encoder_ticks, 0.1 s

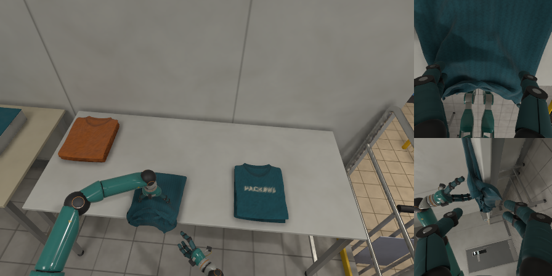R joints 8 64 -12 127 -22 8 -100, 440 -181 21, 66 74 -10, -20 5 -98, 74, tips 0 -46 146, 12 45 146, -12 45 147. L joints 134 30 -106 64 -63 72 -34, 604 -11 74, 6 0 -100, 1 -100 0, 126, tips 0 75 145, 12 -74 146, -12 -74 146. Torso joints 378. Base. Camera -55 -301 1332, 67 4 -74, 10 -99 4
2133,2771,1908,3491,1803,2141,908,74,0,-46,146,12,45,146,-12,45,147,3568,2390,842,2774,1326,2872,1656,126,0,75,145,12,-74,146,-12,-74,146,378,0,0,2048

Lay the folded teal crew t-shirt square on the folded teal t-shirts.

2141,2788,1904,3480,1794,2160,903,75,0,-46,146,12,45,147,-12,45,147,3560,2385,843,2764,1327,2873,1650,126,0,75,145,12,-74,146,-12,-74,146,378,0,0,2048
